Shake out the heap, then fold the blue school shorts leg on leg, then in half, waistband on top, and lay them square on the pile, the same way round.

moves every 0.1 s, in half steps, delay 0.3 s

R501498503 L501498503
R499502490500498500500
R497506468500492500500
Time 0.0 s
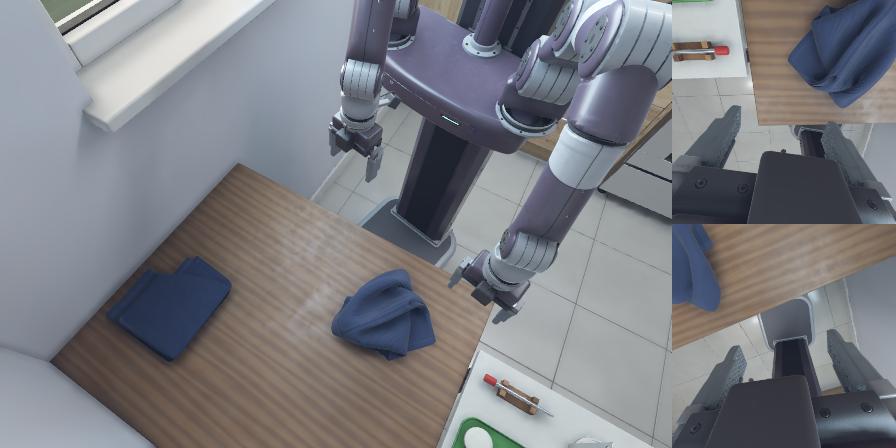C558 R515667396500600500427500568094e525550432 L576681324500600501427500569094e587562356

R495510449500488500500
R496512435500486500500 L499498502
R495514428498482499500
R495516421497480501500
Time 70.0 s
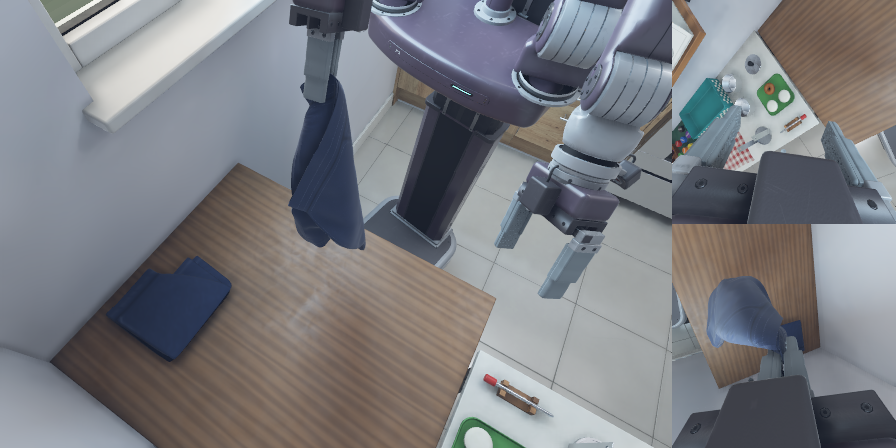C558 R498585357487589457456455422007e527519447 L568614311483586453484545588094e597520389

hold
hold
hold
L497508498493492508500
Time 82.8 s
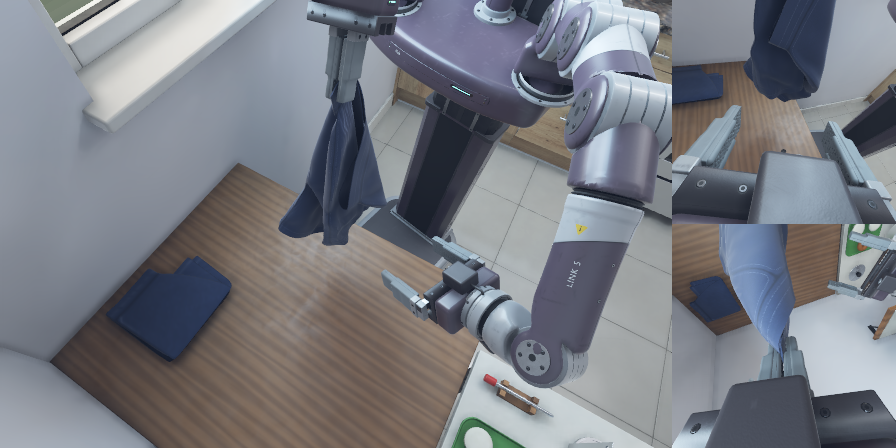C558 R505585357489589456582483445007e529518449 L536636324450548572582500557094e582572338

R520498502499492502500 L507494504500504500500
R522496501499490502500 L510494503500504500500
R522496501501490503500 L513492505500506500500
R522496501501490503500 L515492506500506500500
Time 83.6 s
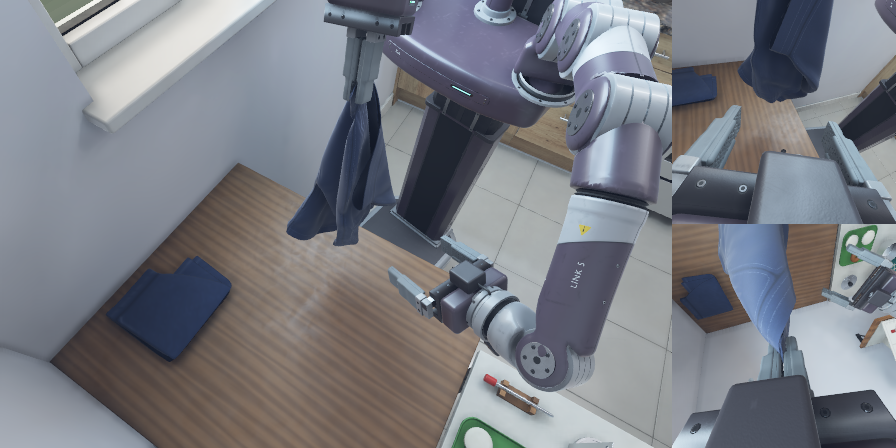C558 R511584357491589455587485453007e531518449 L539635325453548574585500553094e583572338

R523496504499490502500 L519490504500508500500
R524498502499490502500 L519490504498510499500
R524498502499490502500 L519492506498510499500
R522498501499492502500 L519492506500510500500
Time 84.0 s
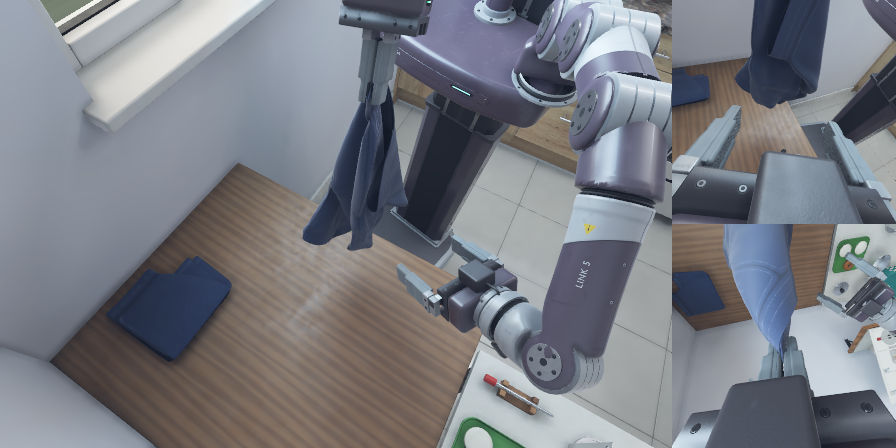C558 R517584356493588454591486460007e532517450 L543633325458548577588500548094e584572338

R523498504499492502500 L518490505500508500500
R524498502499490502500 L518490505498508499500
R524496502500490500500 L518490505498508499500
R524496502500492500500 L519492504498510499500
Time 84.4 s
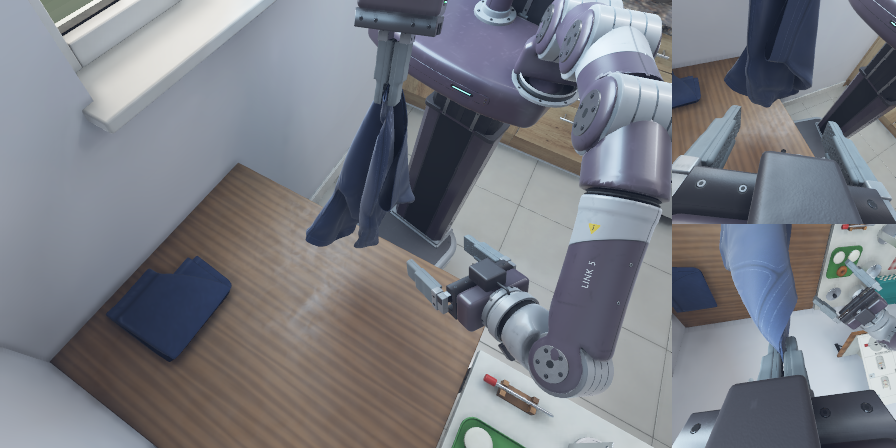C558 R522584356494588453593488466007e533517450 L547632325464549579591500542094e584572338

R524498502499492502500 L519492504500510500500
R523498504499492502500 L518492505500508500500
R525496505499492502500 L515492506498506499500
R526496503499492502500 L513492505498506499500
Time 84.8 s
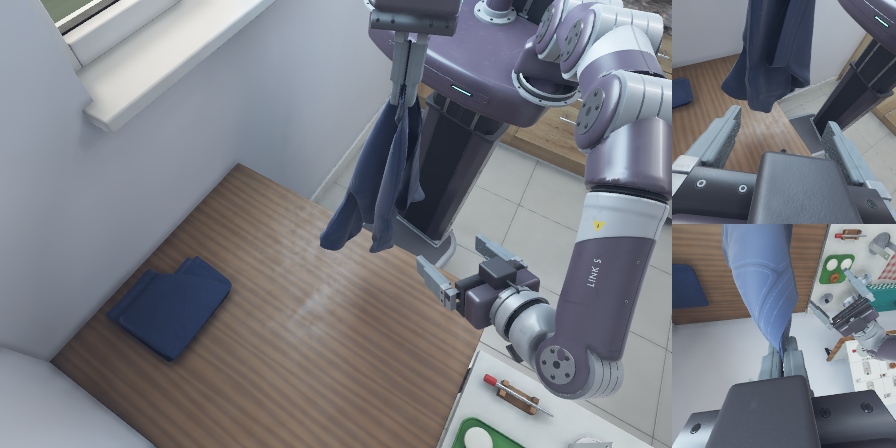C558 R526584356496588452595488471007e534517450 L550631325468550581593500536094e585571338

R525498505498492499500 L513492505500506500500
R523498504498490499500 L511494504500506500500
R523496504499492502500 L510496503
R514496503 L505496503498504499500
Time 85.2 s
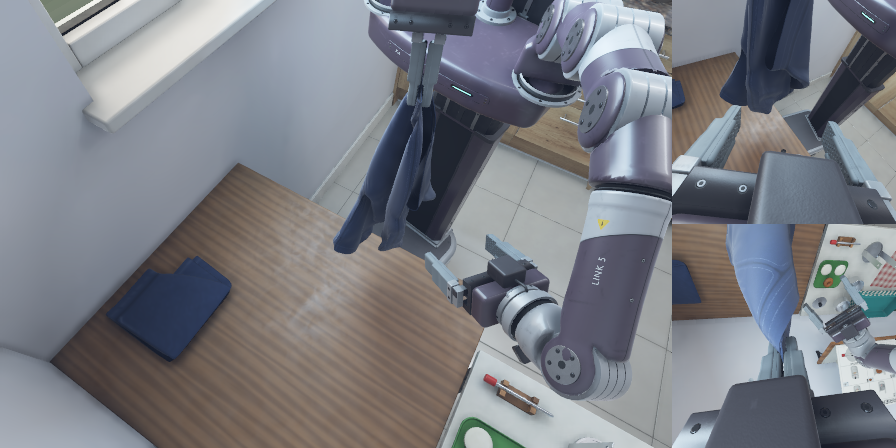C558 R532584356499588452597489478007e536517451 L554629326473550582595500531094e585570338

R505498503500498500500 L502496504500502500500
hold
R500498504
hold
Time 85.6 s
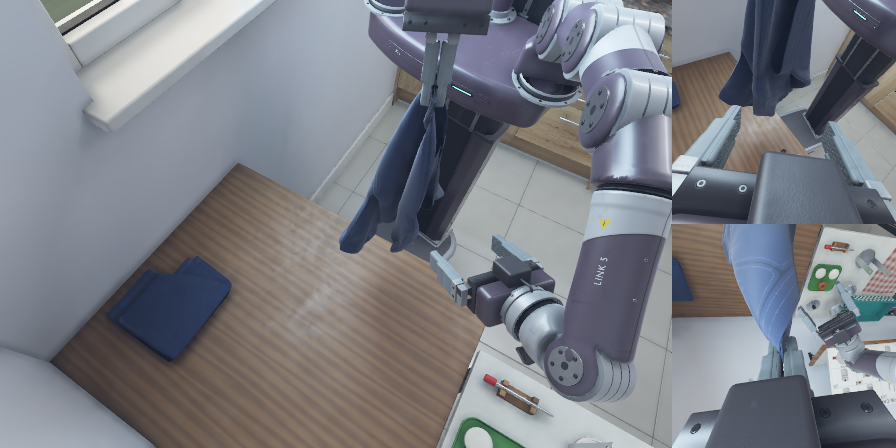C558 R535584356500587451598490481007e536517451 L555629325475550583596500529094e585570338

hold
hold
L499498506
hold
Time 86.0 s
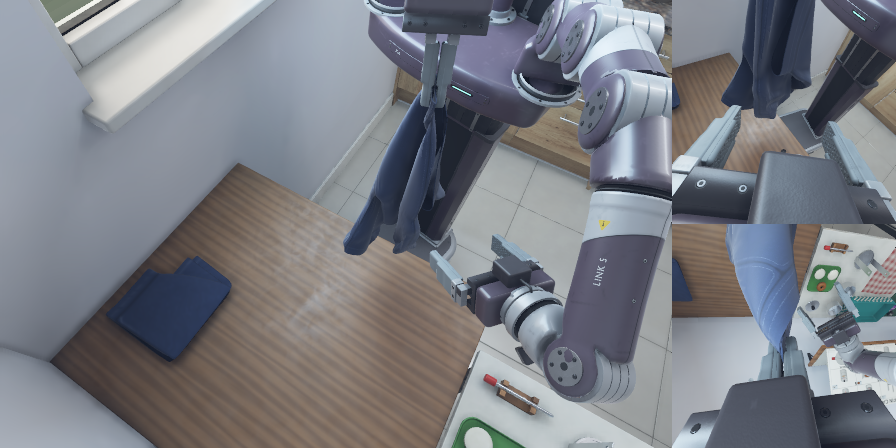C558 R535584356500587451598490482007e536517451 L555629326475550583596500529094e585571338

hold
hold
hold
hold
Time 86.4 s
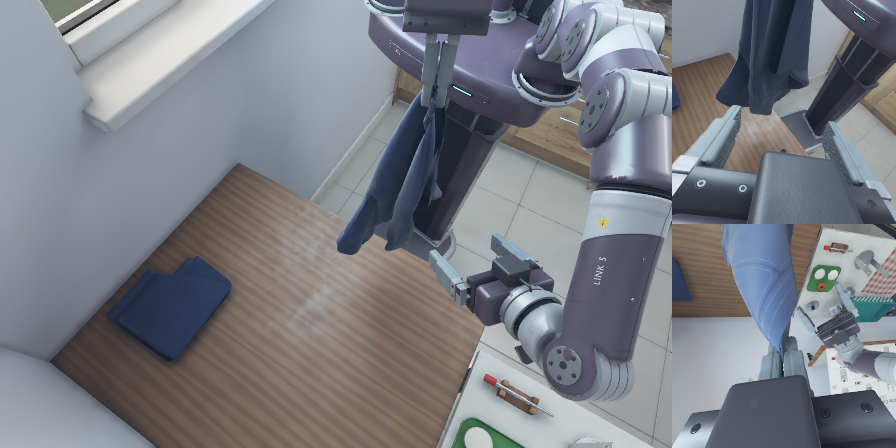C558 R535584356500587451598490482007e536517451 L555629326475550583596500529094e585570338

hold
hold
hold
hold
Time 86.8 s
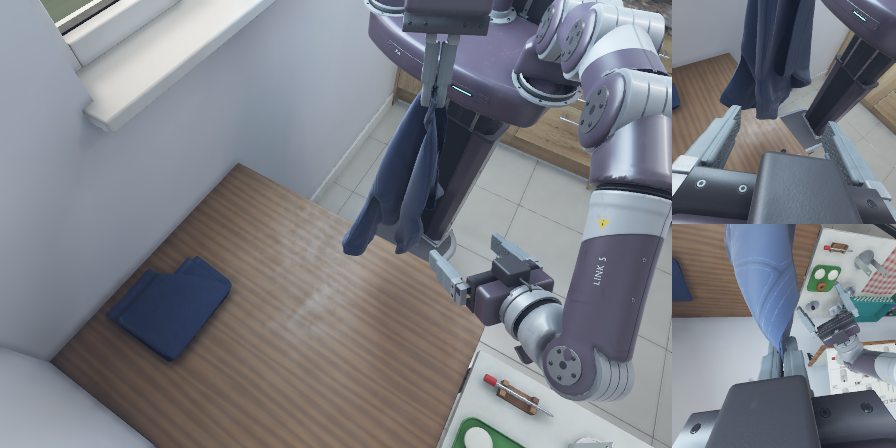C558 R535584356500587451598490482007e536517451 L555629326475550583596500529094e585570338

hold
hold
hold
hold
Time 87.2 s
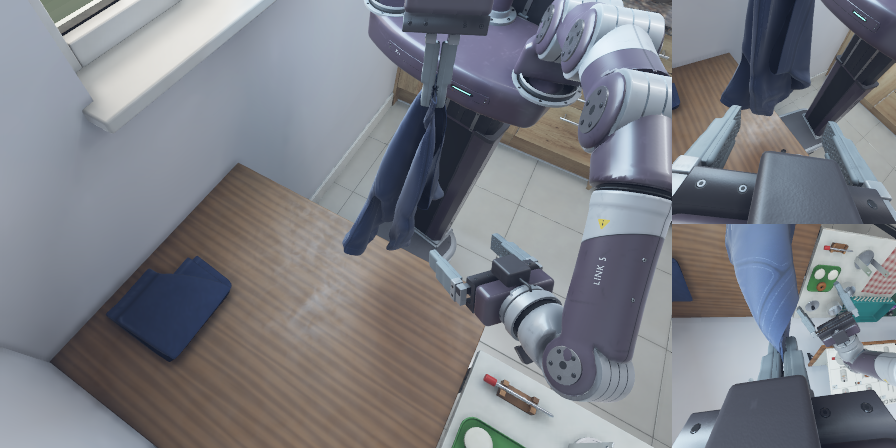C558 R535584356500587451598490482007e536517451 L555629326475550583596500529094e585570338

hold
hold
hold
hold
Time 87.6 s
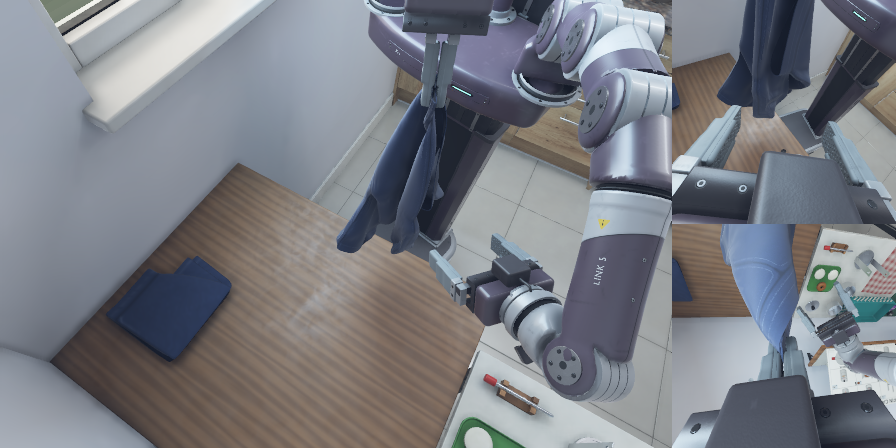C558 R535584356500587451598490482007e536517451 L555629326475550583596500529094e585570338

hold
hold
hold
hold
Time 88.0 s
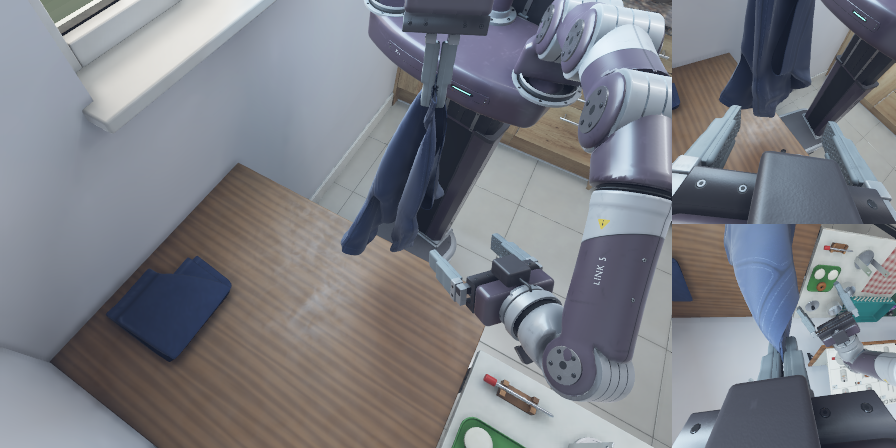C558 R535584356500587451598490482007e536517451 L555629326475550583596500529094e585570338

hold
hold
hold
hold
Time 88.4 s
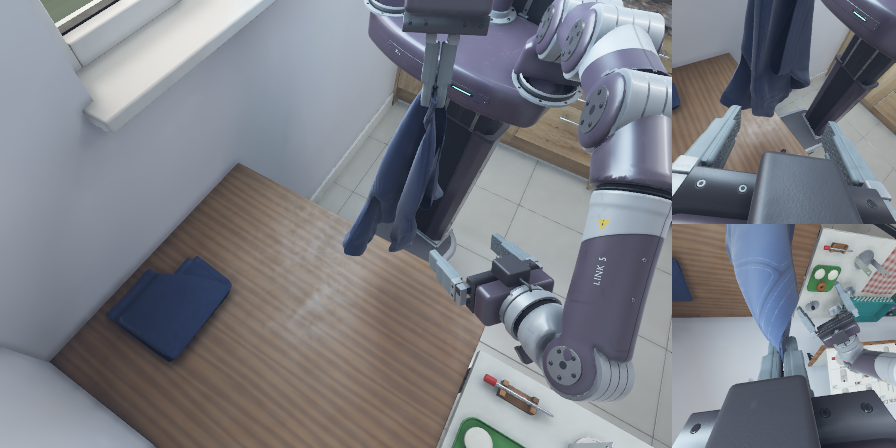C558 R535584356500587451598490482007e536517451 L555629326475550583596500529094e585570338

hold
hold
hold
hold
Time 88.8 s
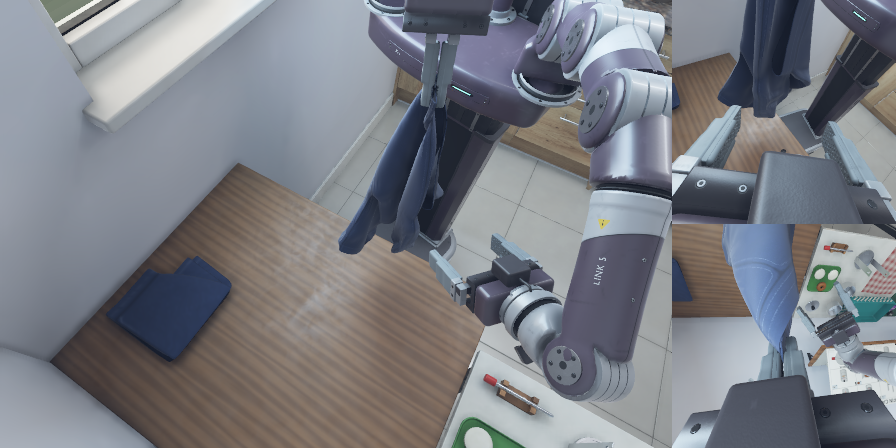C558 R535584356500587451598490482007e536517451 L555629326475550583596500529094e585570338

hold
hold
L498494512500502500495
L494492519500506500487
L490490526500508500500
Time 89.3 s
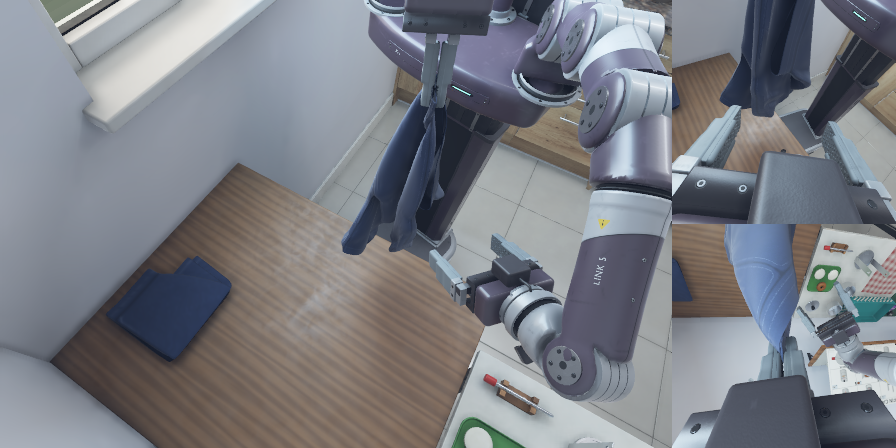C558 R535584356500587451598490482007e536517451 L555629326475550583596500529094e585570338

L488490530500508500491
L488490533502510501500
L487488534502510501491
L487488534502510501500
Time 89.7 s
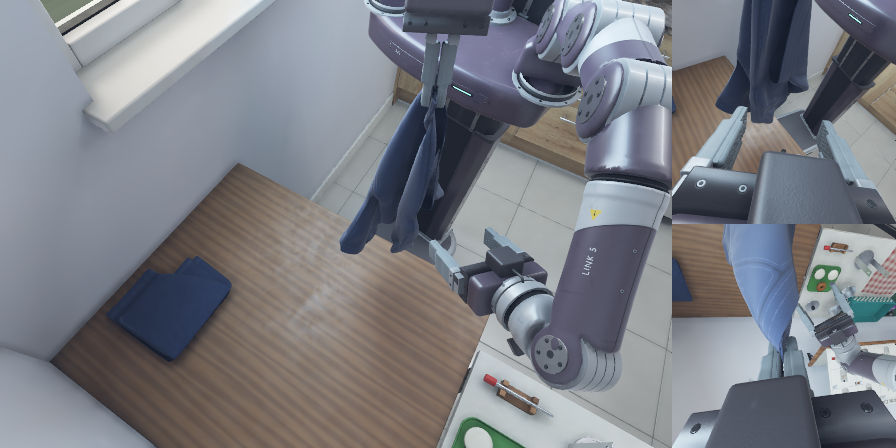C558 R535584356500587451598490482007e536517451 L553628329478550584597500525072e584568339

L487488534503510499492
L486488533503510499500
L487490532500510500495
L490490526500508500500
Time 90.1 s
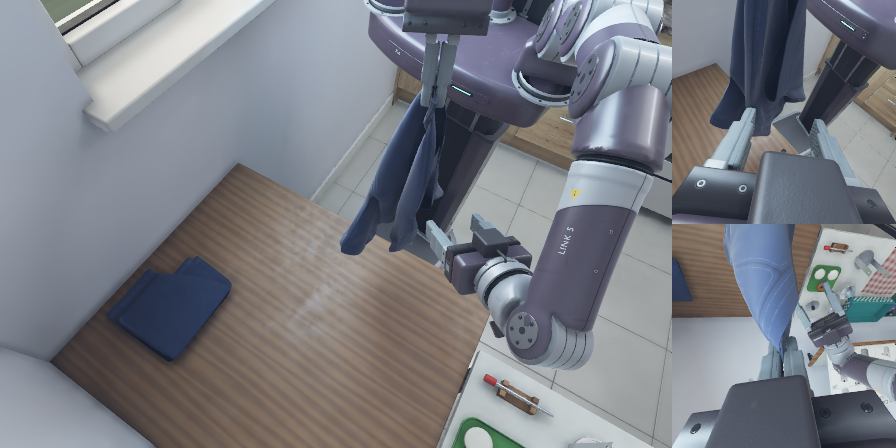C558 R535584356500587451598490482007e536517451 L550626337485548586599500517055e579564343

L493492521502506501500
L497494514502504501500
hold
hold
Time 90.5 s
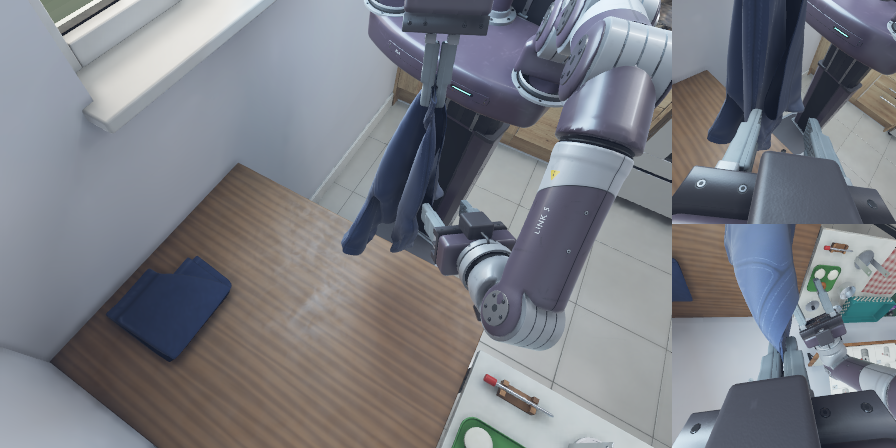C558 R535584356500587451598490482007e536517451 L548624342490547587599500511050e576561345

hold
L500498504
hold
hold
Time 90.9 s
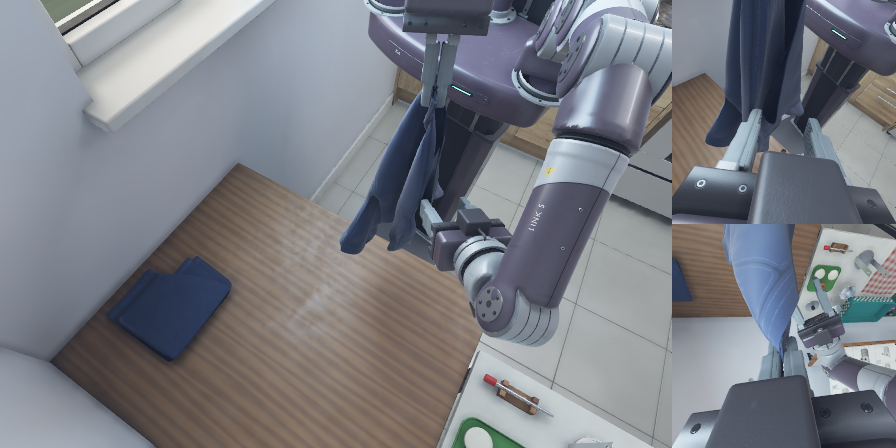C558 R535584356500587451598490482007e536517451 L548624342491547588599500510050e576561345

hold
hold
hold
hold
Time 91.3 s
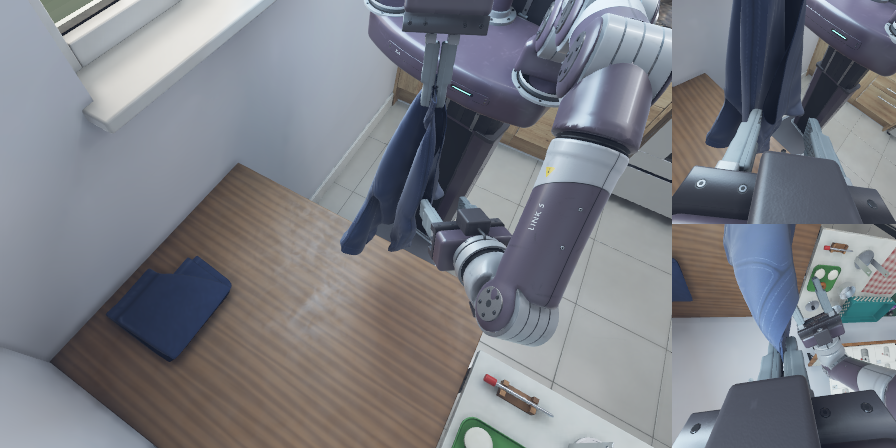C558 R535584356500587451598490482007e536517451 L548624342491547588599500510050e576561345

hold
hold
hold
L498502508500500500503
L497508514500500500505
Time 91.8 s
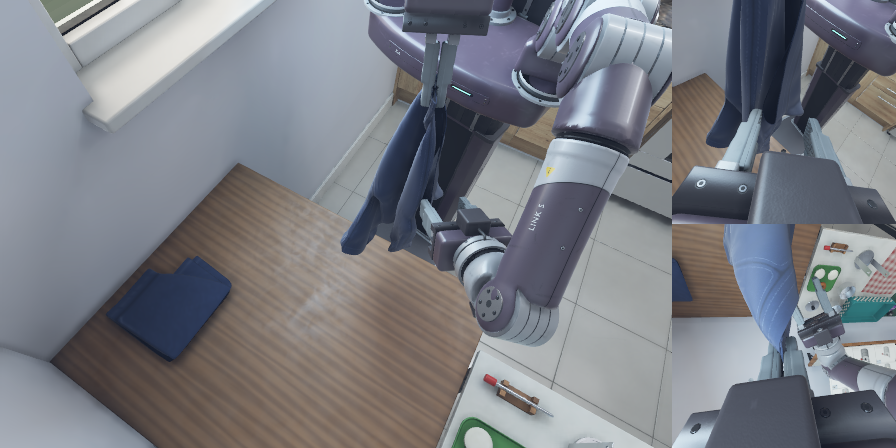C558 R535584356500587451598490482007e536517451 L548624342491547588599500510050e576561345

L496510519
L496508519498500499503
L496508519
L496506519
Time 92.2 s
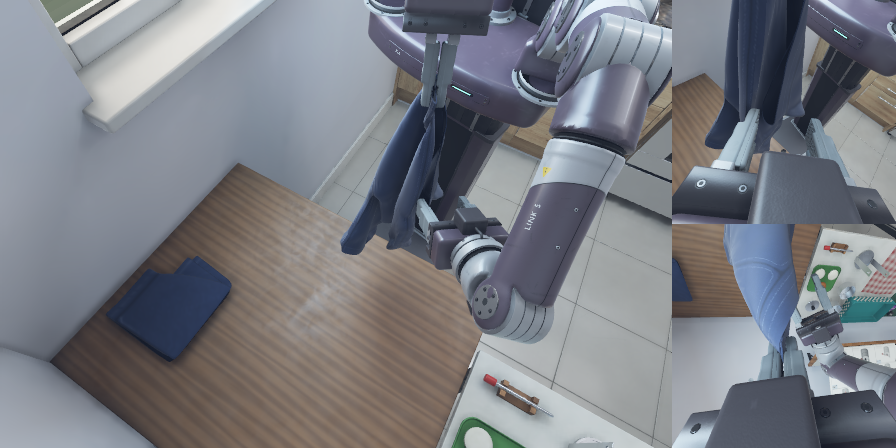C558 R535584356500587451598490482007e536517451 L547625344491547588599500510055e576561345

L497506517
L497506517
L499508518
L499508518
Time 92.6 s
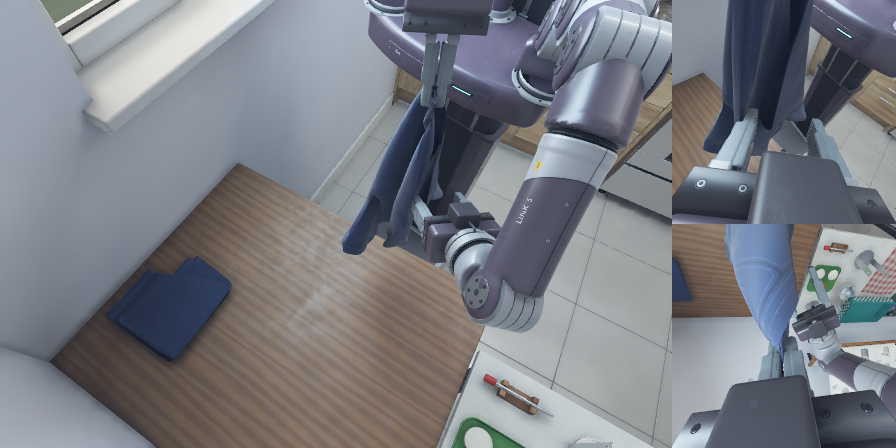C558 R535584356500587451598490482007e536517451 L546627347491547588599500510058e575560347

L499506518
L499504518
L501504519
L502506517
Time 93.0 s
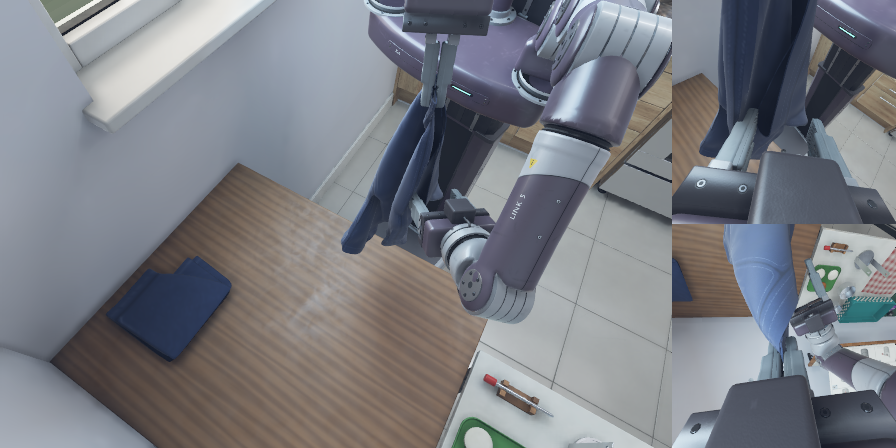C558 R535584356500587451598490482007e536517451 L546629350491547588599500510058e574559347

L502506517
L502504517
L500500512
hold
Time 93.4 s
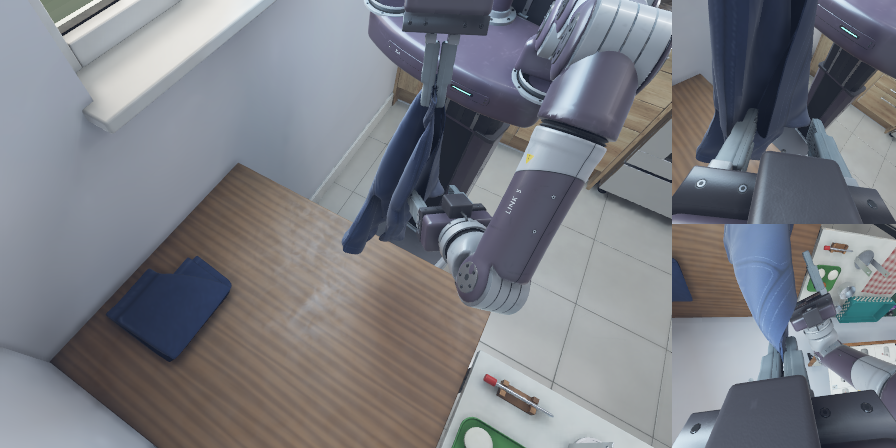C558 R535584356500587451598490482007e536517451 L546631353491547588599500510058e574558349

hold
hold
hold
hold
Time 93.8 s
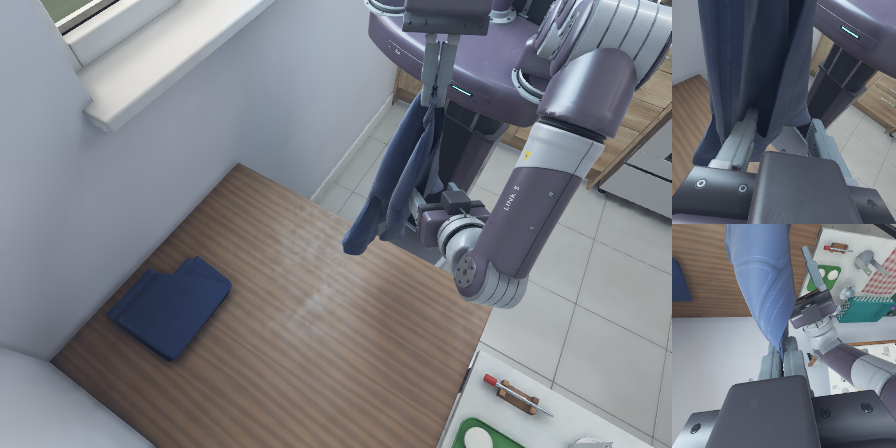C558 R535584356500587451598490482007e536517451 L546631354491547588599500510058e574558349

hold
hold
hold
hold
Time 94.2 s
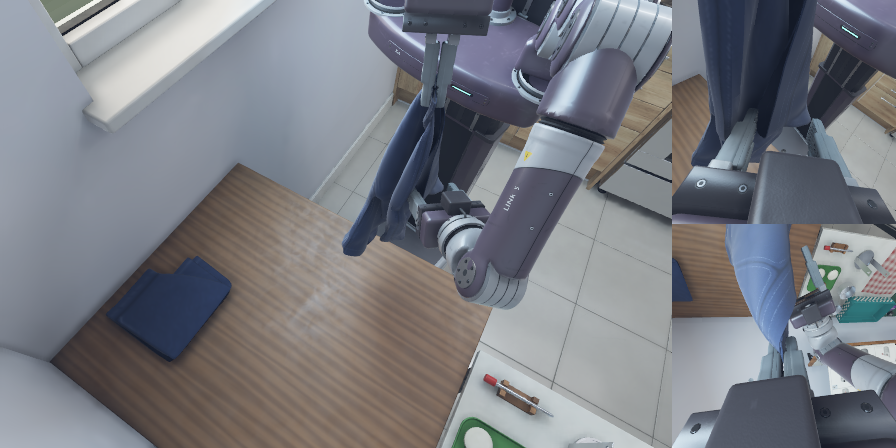C558 R535584356500587451598490482007e536517451 L546631354491547588599500510058e574558349

hold
hold
hold
hold
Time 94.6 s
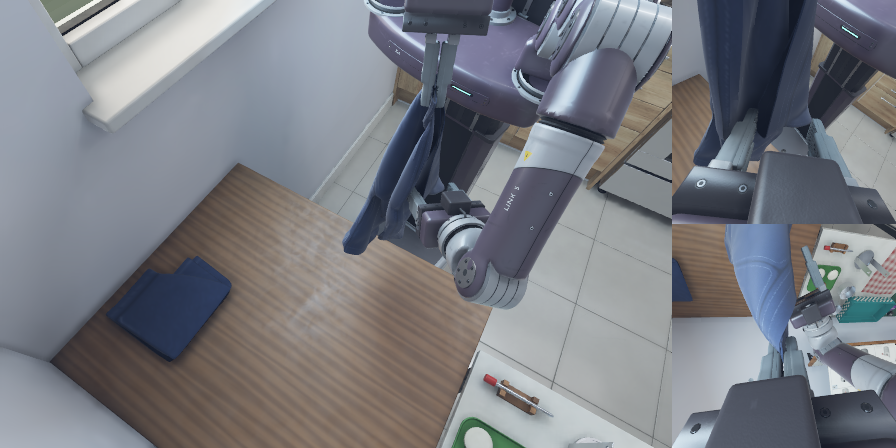C558 R535584356500587451598490482007e536517451 L546631354491547588599500510058e574558349

hold
hold
hold
hold
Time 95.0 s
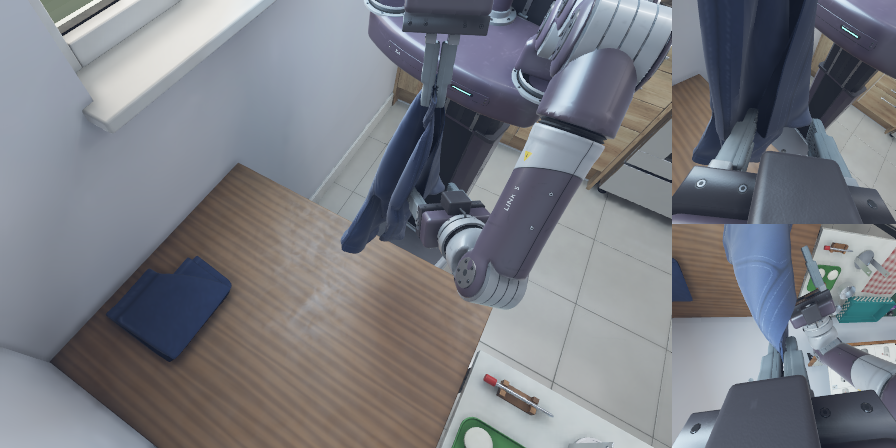C558 R535584356500587451598490482007e536517451 L546631354491547588599500510058e574558349

hold
hold
hold
hold
